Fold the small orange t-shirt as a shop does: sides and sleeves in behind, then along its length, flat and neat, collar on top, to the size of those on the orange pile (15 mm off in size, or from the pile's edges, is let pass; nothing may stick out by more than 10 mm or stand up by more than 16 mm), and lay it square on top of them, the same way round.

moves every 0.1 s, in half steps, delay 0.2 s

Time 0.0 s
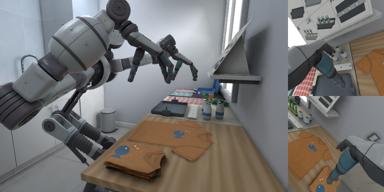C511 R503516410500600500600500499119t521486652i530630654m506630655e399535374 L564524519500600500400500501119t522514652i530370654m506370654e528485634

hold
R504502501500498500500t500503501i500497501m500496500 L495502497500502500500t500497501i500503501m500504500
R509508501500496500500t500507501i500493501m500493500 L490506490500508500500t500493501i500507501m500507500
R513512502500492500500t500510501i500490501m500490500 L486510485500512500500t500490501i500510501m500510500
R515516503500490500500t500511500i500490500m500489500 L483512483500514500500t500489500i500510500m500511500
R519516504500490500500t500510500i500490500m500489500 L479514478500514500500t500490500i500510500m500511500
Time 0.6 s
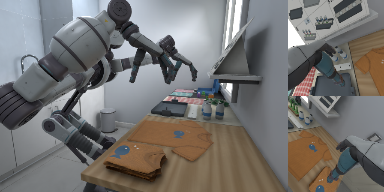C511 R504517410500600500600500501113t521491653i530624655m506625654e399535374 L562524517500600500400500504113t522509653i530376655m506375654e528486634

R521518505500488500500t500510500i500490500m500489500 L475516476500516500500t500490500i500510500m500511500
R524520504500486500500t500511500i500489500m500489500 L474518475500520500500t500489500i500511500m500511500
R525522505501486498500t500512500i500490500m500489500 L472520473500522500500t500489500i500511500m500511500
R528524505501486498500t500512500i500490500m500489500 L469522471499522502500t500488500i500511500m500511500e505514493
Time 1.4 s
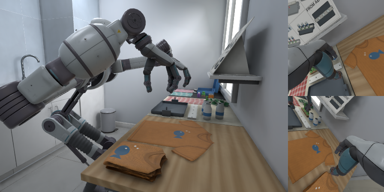C511 R514526412499600500598501521059t521518653i530598655m506597655e401534373 L551532506500600500405500533058t522482653i530403655m506403654e530491631

R536530508499480497500t500499500i500498500m500498500 L460526460497530501500t500503500m499500500e506520487
R537532506498480499500t500501500 L458528459499530502500t500497499i500505499m500503499
R539534507500480500500 L456530458499532502500t500499500i500501500m500501500
R540534508500478500500 L455530457500532500500t500497500i500502500
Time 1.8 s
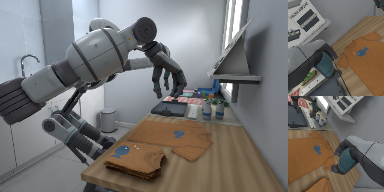C511 R522532414500600500593500536045t522526653i530591654m506593654e403530372 L542538498500600500415500552052t522479653i530407655m506407654e531495628

R540534508501476498500 L455532457500532500500i500498500
R540534508501478498500 L453530455499534502500e508524474
R542536507501478498500 L453530455499534502500e508522478
R543536508500476500500 L453530455497534501500
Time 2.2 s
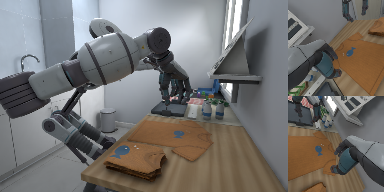C511 R530540416499600500586501551048t522524653i530592655m506593654e408525371 L532544488500600501429500571048t522476653i530409655m506408654e533500622

R542536510500476500500 L453532455499534502500
R542538510499478497500 L455534457499534502500
R542536507499478497500 L454532454500534500500
R540534508501478498500 L454528454500532500500
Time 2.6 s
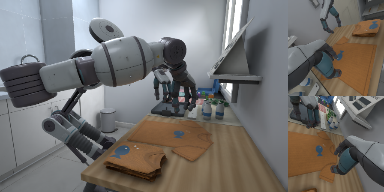C511 R539547418499600500576501565048t522524653i530592655m506593654e415518370 L522551479500600500450500586048t522476653i530408654m506408654e535505616

R540534508500478500500 L455528457499532502500e504520462
R539534507500478500500 L458530459499532502500e503520463
R539532507501478498500 L458528459497532501500e503522461
R536532508501480498500 L457528461497530501500
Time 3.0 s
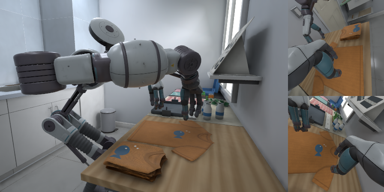C511 R548555419499600500564501577048t522524653i530592655m506593654e425509370 L512557469500600501472499596048t522476653i530408654m506408654e536510607

R534530507498480499500 L460526463500528500500
R534528507498482499500 L462524464500526500500
R533526508500482500500 L463524465499526502500
R530526506500484500500 L467524467499524502500
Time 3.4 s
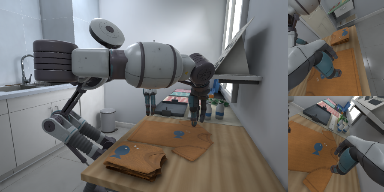C511 R556561421500600500551500586048t522524653i530592655m506593654e436502372 L503563461501600501494500600048t522476653i530408654m506408654e537514598

R528524505500484500500 L468522468499524502500
R525524505500486500500 L472518471500522500500
R524520507499486497500 L472516473500520500500e497508466
R521518505499488497500 L474516477500516500500e498506472
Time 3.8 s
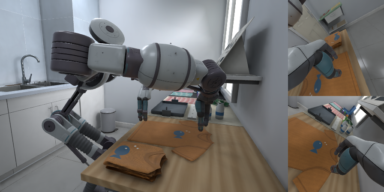C511 R562567422499600500540500592048t522524653i530592655m506593654e446497375 L496568454500600500512500599048t522476653i530408654m506408654e536519590

R519516504500490500500 L478514480500516500500e497510473
R517516504500490500500 L481514482500514500500e498510479
R517512504498492499500 L485512483499512502500
R511508502500494500500 L488508489499508502500
